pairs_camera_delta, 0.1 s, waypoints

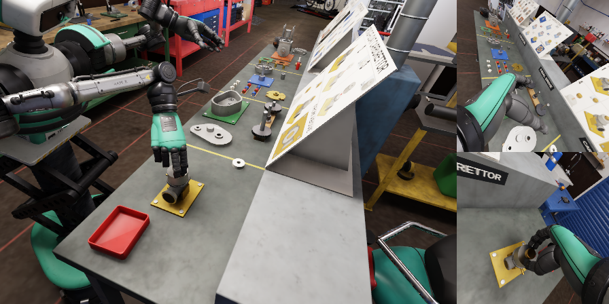R -130 35 617, -9 78 62, 32 61 -72, 32, tips 15 24 125, 23 70 126, 7 70 126, -10 40 66, -22 39 59. L -56 -365 819, 67 74 -8, -52 39 -76, 96, tips 15 12 123, 21 -106 124, 4 -106 125, -13 -107 122, -28 -104 102. Camera 537, 9 -78 -62

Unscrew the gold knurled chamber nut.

R: position x=+1 y=-1 z=+1 rotation rx=-0.1 ry=-0.6 rz=+0.2 grip=-7 thumb thumb_x=+0 thumb_y=+6 thumb_z=+0 index index_x=+0 index_y=-7 index_z=+0 middle middle_x=-1 middle_y=-6 middle_z=+0 ring ring_x=+0 ring_y=+1 ring_z=-1 little little_x=+1 little_y=+0 little_z=+0 | L: position x=+1 y=+0 z=+1 rotation rx=+0.0 ry=-0.1 rz=+0.0
